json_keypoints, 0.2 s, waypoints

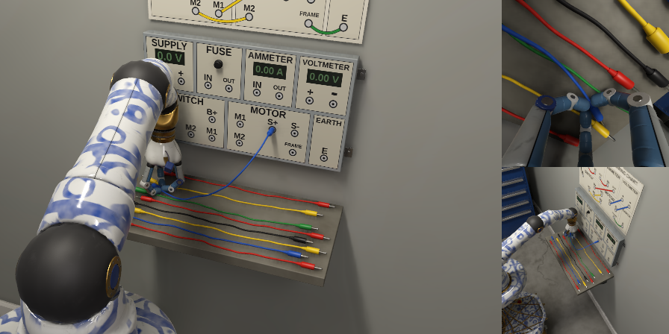R 645 188 819, -3 1 -100, -10 99 2, 7, tips 0 -2 132, 14 9 132, -14 9 132. Base. Camera -290 -312 1456, 85 25 -47, 30 -95 5
{"arm": {"points": [647.7, 186.4, 938.7, 646.0, 174.5, 818.6, 643.3, 201.6, 819.0], "thumb": [0.0, -1.5, 132.0], "index": [14.2, 8.7, 132.4], "middle": [-14.3, 8.8, 131.8]}, "base": [0.0, 0.0, 0.000]}

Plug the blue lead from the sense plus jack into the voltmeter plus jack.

{"arm": {"points": [647.8, 186.9, 935.9, 645.4, 178.0, 815.8, 643.3, 198.5, 816.1], "thumb": [0.0, 2.5, 128.0], "index": [5.2, 2.7, 126.4], "middle": [-6.3, 3.8, 126.8]}}
